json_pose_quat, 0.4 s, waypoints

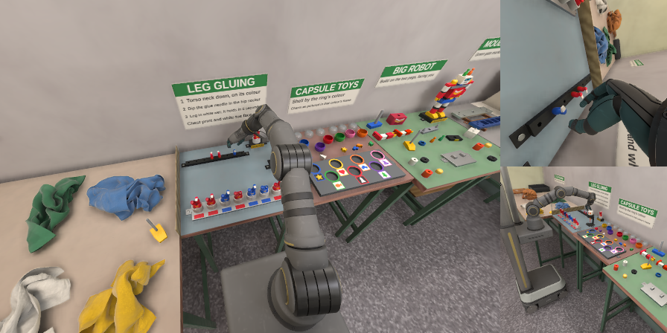R 653 41 875, 46 8 -88, -18 98 0, 17, tips 13 18 105, 13 60 105, 5 36 62. Base. Head -15 48. Camera 16 138 1442, 64 -17 -74, -26 -97 0
{"arm": {"position": [0.653, 0.041, 0.875], "rotation": [0.240, -0.087, 0.967, 0.020], "gripper": 0.017, "thumb": [0.013, 0.018, 0.105], "index": [0.013, 0.060, 0.105], "middle": [0.005, 0.036, 0.062]}, "base": [0.000, 0.000, 0.000], "head": [-0.264, 0.839]}

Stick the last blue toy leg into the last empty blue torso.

{"arm": {"position": [0.653, 0.041, 0.865], "rotation": [0.241, -0.085, 0.967, 0.020], "gripper": 0.011, "thumb": [0.013, 0.025, 0.104], "index": [0.013, 0.053, 0.104]}}
